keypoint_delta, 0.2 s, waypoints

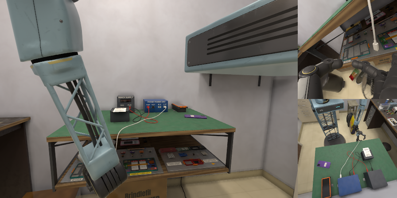R -240 356 557, -47 37 80, 78 60 17, 23, tips 0 -24 158, 30 125 157, 0 22 160, -30 125 157. Camera 1076, 0 12 99, 100 -1 0

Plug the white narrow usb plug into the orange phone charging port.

R500521501496499498503504499t500501501i500499501m500500500r500500500
